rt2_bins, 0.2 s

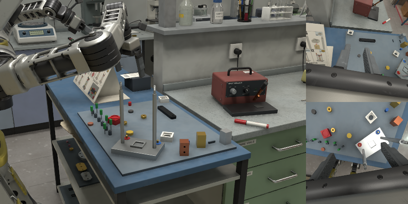R 463 -126 287, 24 10 -97, 38 -92 0, 104. L 460 242 355, 81 -15 -57, -18 -98 0, 30. Base. Camera 19 -1230 607, 41 85 -34, 90 -43 0

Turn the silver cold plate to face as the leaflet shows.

0 128 100 129 119 150 132 14 128 128 128 128 128 128 185 128 128 128
